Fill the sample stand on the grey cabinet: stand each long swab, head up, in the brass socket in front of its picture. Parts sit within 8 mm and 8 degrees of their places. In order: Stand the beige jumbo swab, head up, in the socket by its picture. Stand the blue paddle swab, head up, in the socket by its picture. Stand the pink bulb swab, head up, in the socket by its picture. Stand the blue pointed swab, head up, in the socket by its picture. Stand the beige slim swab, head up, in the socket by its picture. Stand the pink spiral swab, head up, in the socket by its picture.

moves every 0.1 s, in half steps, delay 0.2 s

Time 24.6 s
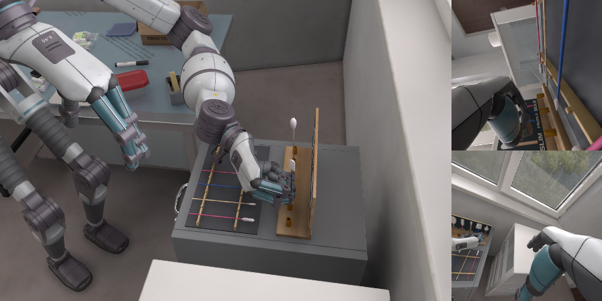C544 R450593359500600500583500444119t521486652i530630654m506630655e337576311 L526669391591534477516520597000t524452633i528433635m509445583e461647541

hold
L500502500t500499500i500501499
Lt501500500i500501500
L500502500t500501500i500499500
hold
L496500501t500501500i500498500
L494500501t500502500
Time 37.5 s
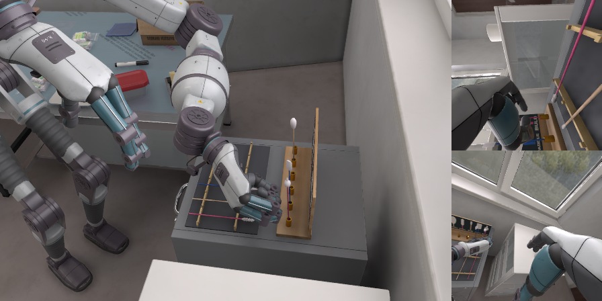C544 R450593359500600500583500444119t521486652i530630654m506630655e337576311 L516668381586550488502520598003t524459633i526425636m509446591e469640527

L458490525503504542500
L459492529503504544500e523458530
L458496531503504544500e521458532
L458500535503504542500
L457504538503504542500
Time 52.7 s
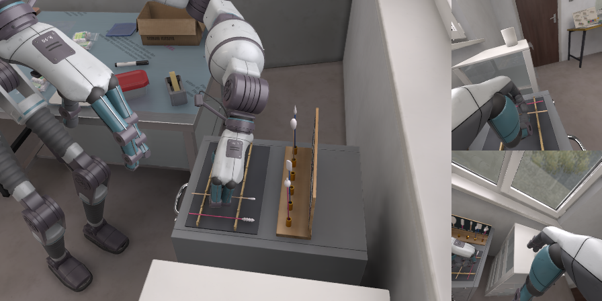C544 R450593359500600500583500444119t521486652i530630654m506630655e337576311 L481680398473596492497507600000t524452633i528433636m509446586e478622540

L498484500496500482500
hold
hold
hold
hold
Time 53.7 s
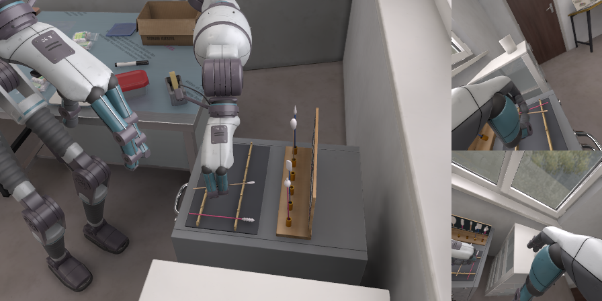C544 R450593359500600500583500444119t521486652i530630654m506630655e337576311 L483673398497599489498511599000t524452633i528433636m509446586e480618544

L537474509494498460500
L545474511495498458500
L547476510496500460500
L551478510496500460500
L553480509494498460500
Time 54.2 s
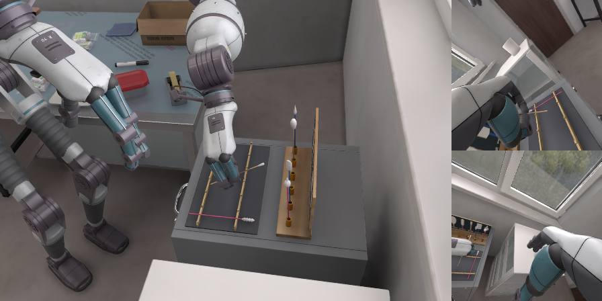C544 R450593359500600500583500444119t521486652i530630654m506630655e337576311 L493667400528595485501515599000t524452633i528433636m509446586e479617548

L557486510493498459500
L557490510495498458500
L557498508495500458500
L554500505493498459500e484524510
L552504503493498459500t501498500i500503498m500500499e481530508
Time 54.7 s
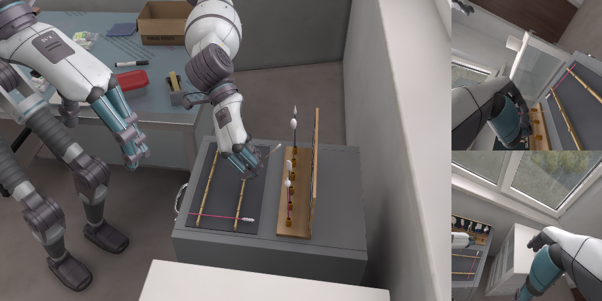C544 R450593359500600500583500444119t521486652i530630654m506630655e337576311 L507662402556581481506519598000t524452633i528433636m509446586e476619552

L549502502495498458500e478538503
L545504499495500458500m500500498
L538504498494498460500t501497499
L532504497494498462500
L526504497495498468500
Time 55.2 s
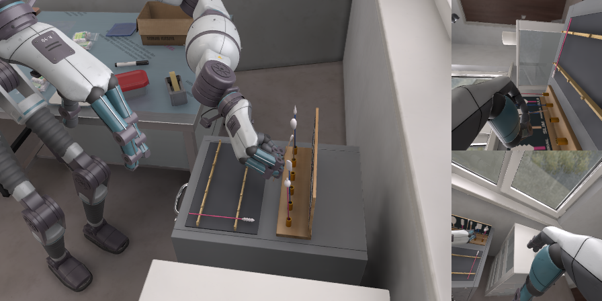C544 R450593359500600500583500444119t521486652i530630654m506630655e337576311 L522661402582553478513520597000t524453633i528434635m509446584e472626554

L520504498497500476500
L512504498499500486500t501498499
L506502499i500502499
Lm500500501
Lt500498499
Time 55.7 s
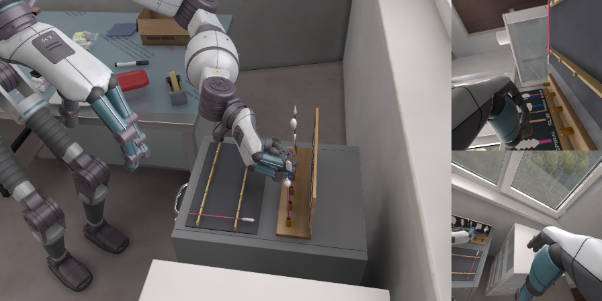C544 R450593359500600500583500444119t521486652i530630654m506630655e337576311 L527661402591535477517520597000t525453633i528434635m509446584e466636553

hold
hold
L500502500
L502504500
L502508502
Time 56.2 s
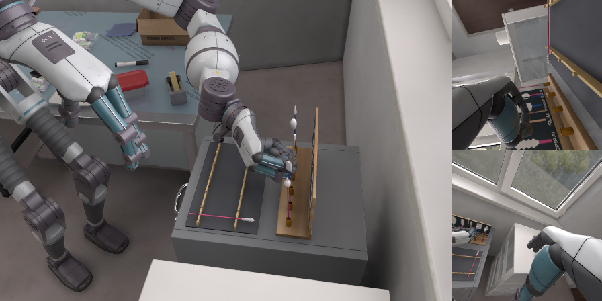C544 R450593359500600500583500444119t521486652i530630654m506630655e337576311 L527661402591534477517520597000t525453633i528434635m509446584e466636552

L502508502
L502510500
L502508500
L500510500
L500510500
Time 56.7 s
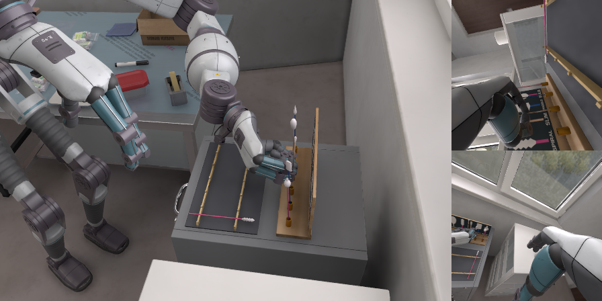C544 R450593359500600500583500444119t521486652i530630654m506630655e337576311 L528663402591534477517520597000t525453633i528434635m509446584e465637552

L500512500
L500512500
L500514500
L500512500
L500512500
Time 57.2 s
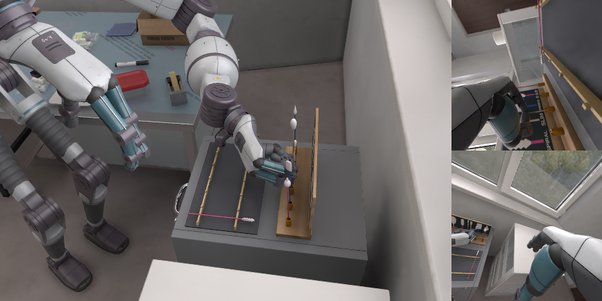C544 R450593359500600500583500444119t521486652i530630654m506630655e337576311 L528666402591534477517520597000t525453633i528434635m509446584e464639552

L500510500
L500510500
L500508500
L500506500
L500504500
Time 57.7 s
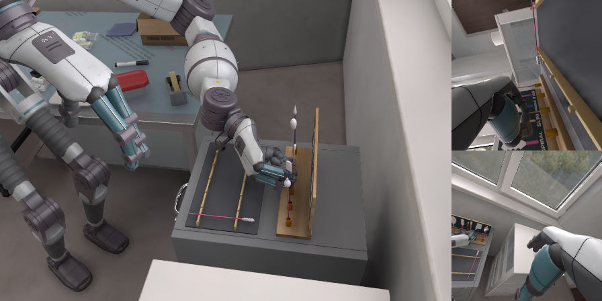C544 R450593359500600500583500444119t521486652i530630654m506630655e337576311 L528669402591534477517520597000t525453633i528434635m509446584e463641552

hold
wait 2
L500502500t500499500i500501500
Lt501500500i500501500
Lt500501500i500499500
L498500500
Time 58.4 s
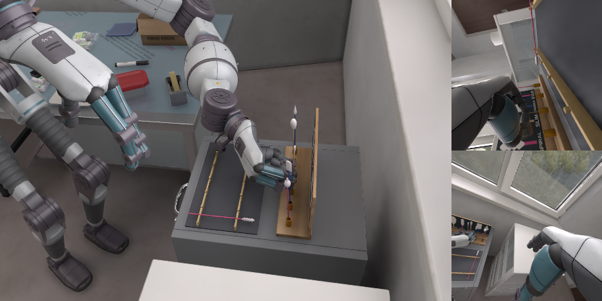C544 R450593359500600500583500444119t521486652i530630654m506630655e337576311 L528669402591534477517520597000t524453633i528434636m509446584e462641551

L496500501t500501500i500499500
L496500501t500502500i500498500e504494501
L494498501t500504500i499496500
L492496502500500502500t500501500i500499500m500500501
L484494501501500506500t500503500i500495500m500500504
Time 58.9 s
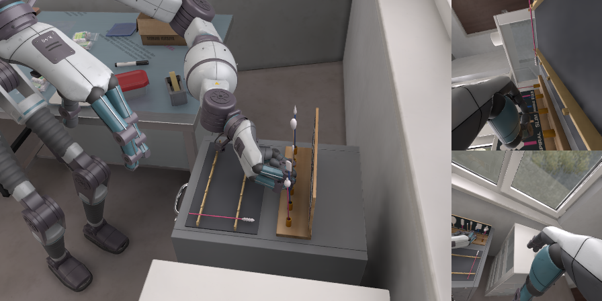C544 R450593359500600500583500444119t521486652i530630654m506630655e337576311 L527670402591534477517520597000t525454634i527432636m509446584e462641552

L480490502502500512500m500500506
L472488504503500522500m499500506
L468488505505502532500i499498500
L462488504506502538500m500500502
L459486500504502540500
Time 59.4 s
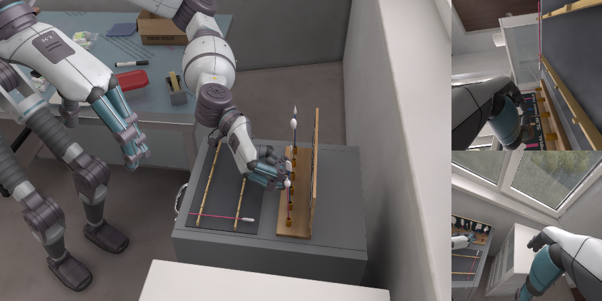C544 R450593359500600500583500444119t521486652i530630654m506630655e337576311 L523668402588542478515520597002t524458634i527426636m509446590e465637553

L454490495505500542500m500500501
L449492492507502543500
L448494488507502543500
L448496487505502542500
L447500483505500542500e524470477
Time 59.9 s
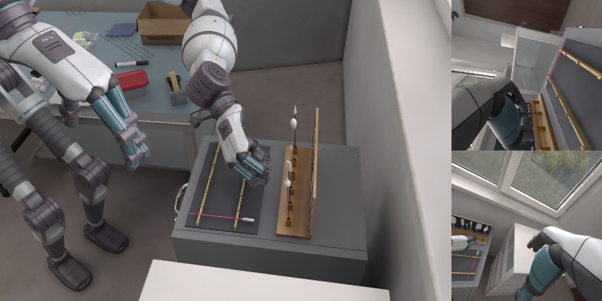C544 R450593359500600500583500444119t521486652i530630654m506630655e337576311 L511667402569569480509519598003t524459634i526425636m508446592e473625553

L447502481507502541500e523472475
L451506480507502543500
L452508477505502544500
L454510475505500542500
L458512476505500542500
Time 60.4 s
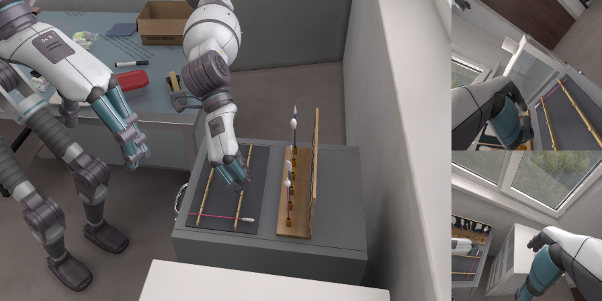C544 R450593359500600500583500444119t521486652i530630654m506630655e337576311 L497668399540590483504516599003t524459634i526425636m508446593e478618548

L462516477507502541500
L470518476505502542500
L479520476505502542500
L483524477505500542500
L492524479506500540500
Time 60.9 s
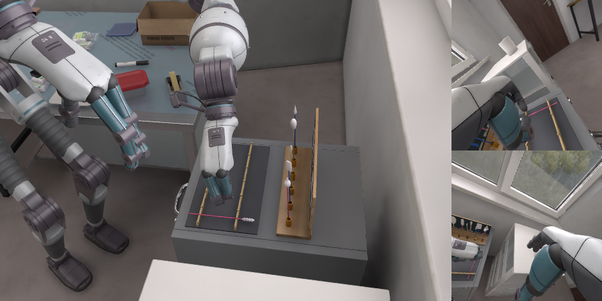C544 R450593359500600500583500444119t521486652i530630654m506630655e337576311 L485672393506599488499512599003t524459634i526425636m508446593e480618539

L496526482506502540500
L501522485503502534500e497512468
L498520490502500528500
L499512494501500516500
L500510498502500508500
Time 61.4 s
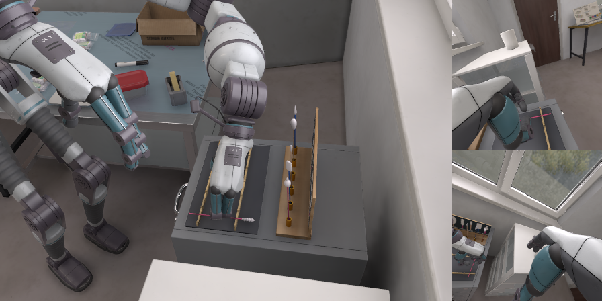C544 R450593359500600500583500444119t521486652i530630654m506630655e337576311 L481678388472596493497507600003t524459634i526425636m508446593e480622530

hold
L500502502500500502500
hold
hold
hold
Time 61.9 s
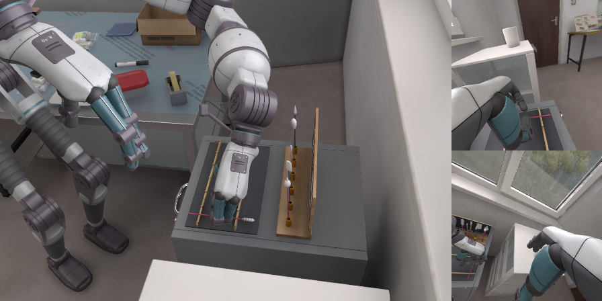C544 R450593359500600500583500444119t521486652i530630654m506630655e337576311 L481680388465593494497505600003t524459634i526425636m508446593e479623528

L498510498
L493520497
L491528498
L491524498t500498500i501503500
L494520499t500495500i501506500
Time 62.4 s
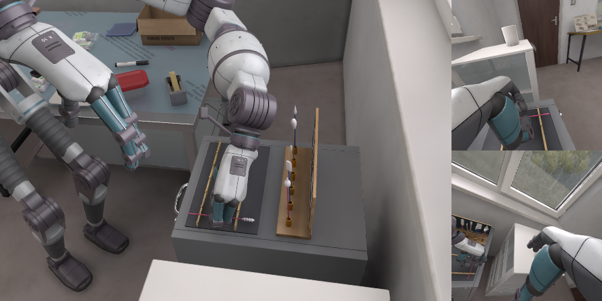C544 R450593359500600500583500444119t521486652i530630654m506630655e337576311 L480682388464593494497505600003t524459634i526425636m508446593e479624528

L496512499
Lt499496500i500506500
Lt499496500i500505500
Lt500496500
Lt500501499i500502499
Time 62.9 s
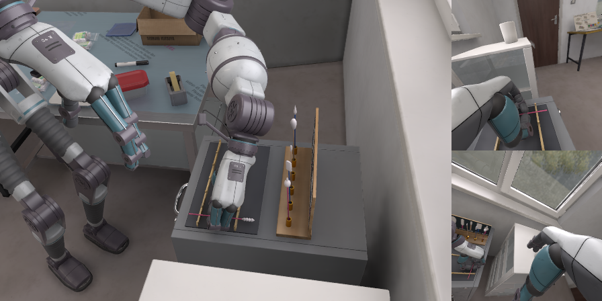C544 R450593359500600500583500444119t521486652i530630654m506630655e337576311 L479685387464593494497505600000t524454634i527432636m508446593e478626527

Lt501499498i501503497m500500498
Lm500501496
L500494500i500503499
L500488500i500502500m500500496
L500476500499500494500
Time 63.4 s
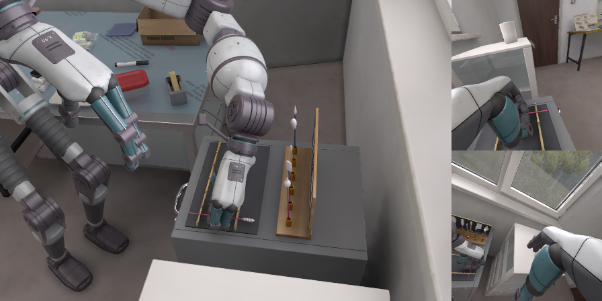C544 R450593359500600500583500444119t521486652i530630654m506630655e337576311 L479686387464593494497505600000t524453633i528434635m508446590e478626527

L498466500499500486500m500499497
L498458500499500474500
L498460500497498468500
L498466500495498468500e512472518
L498470500496498472500
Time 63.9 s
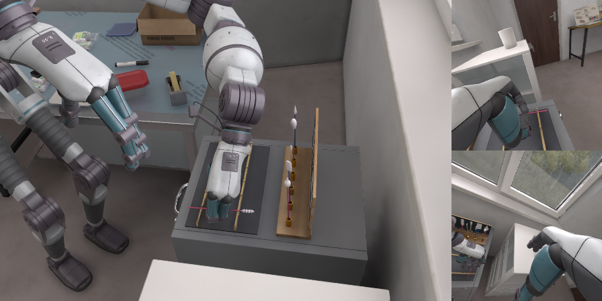C544 R450593359500600500583500444119t521486652i530630654m506630655e337576311 L479678387476597493497507600000t524453633i528434636m509446586e480623529

L500484500498500482500
hold
L500500500
hold
hold
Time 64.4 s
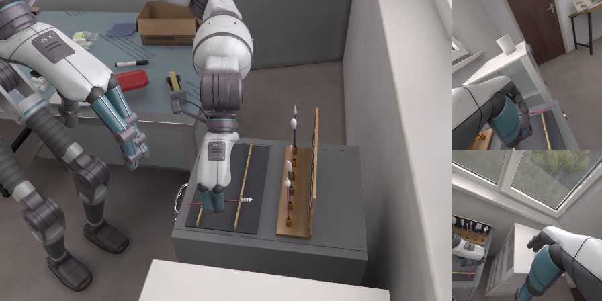C544 R450593359500600500583500444119t521486652i530630654m506630655e337576311 L480674387492599491498509600000t524453633i528434636m509446585e481618532

L505496503499500496500
L510494508498498490500
L518488517498498480500
L526482525498498470500
L536474533496498464500
L540474536496498460500
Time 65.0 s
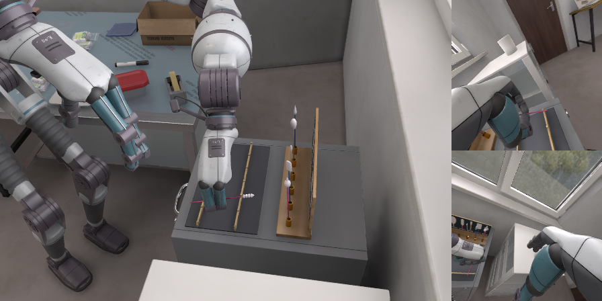C544 R450593359500600500583500444119t521486652i530630654m506630655e337576311 L482673389499599489498510599000t524453633i528434636m509446585e481618534

L548474541496498460500
L552474544496498460500
L559476547496498460500
L559482547496498460500e489490553
L561486544495498458500
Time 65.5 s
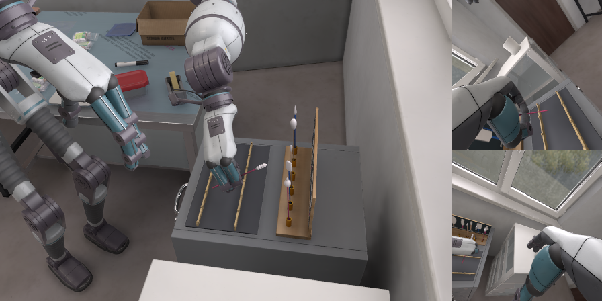C544 R450593359500600500583500444119t521486652i530630654m506630655e337576311 L494665398532594486501515599000t524453633i528434636m509446585e480615546

L563490544495498458500
L560496540496498460500
L561500536496498460500
L557504529495496458500
L552504522495496458500
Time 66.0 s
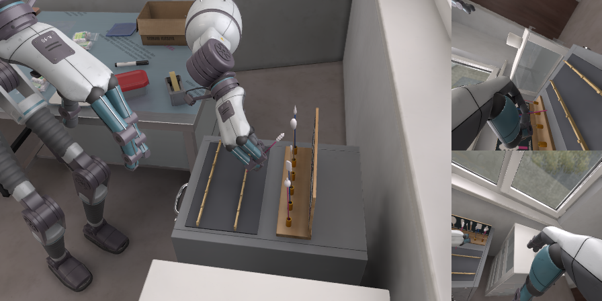C544 R450593359500600500583500444119t521486652i530630654m506630655e337576311 L511661409562577483505518598000t524453633i528434636m509446585e476615558

L543504511495498458500
L540504506496498460500t500498499i501503498m500500499
L533506499494498462500m500500498e474546495
L528504496495498468500e478542492
L520502496497498476500e484532493
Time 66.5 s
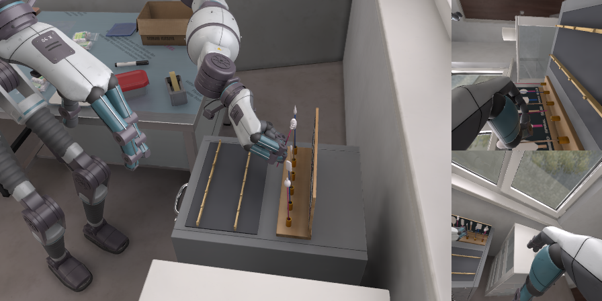C544 R450593359500600500583500444119t521486652i530630654m506630655e337576311 L525661413584551481510520598000t524453633i528434636m509446585e470624562

L512502498499498486500t500498500i500502499e489522494
hold
Lm500500501
hold
L500502500
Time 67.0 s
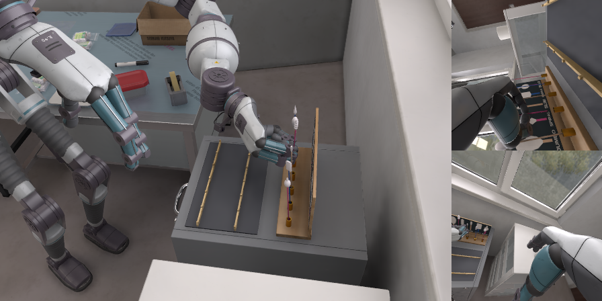C544 R450593359500600500583500444119t521486652i530630654m506630655e337576311 L529660413592535482512520597000t524453633i528435635m509446584e466630561

hold
L502502500
L502506500
L502510500498500498500
L502512500
L502512498
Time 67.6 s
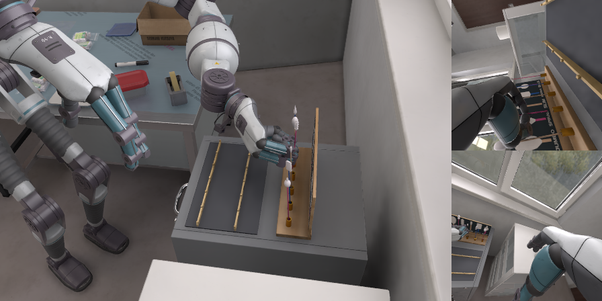C544 R450593359500600500583500444119t521486652i530630654m506630655e337576311 L530662413592535482512520597000t524453633i528435635m509446584e466631561

L502510498
L500512498
L500512500
L500512500
L500512502
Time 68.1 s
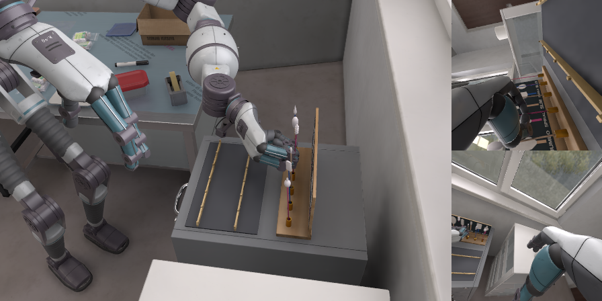C544 R450593359500600500583500444119t521486652i530630654m506630655e337576311 L530664412592534481512521597000t524453633i528435635m509446584e465633560

L500512502
L500512500
L500510500
L500512500
L500512500
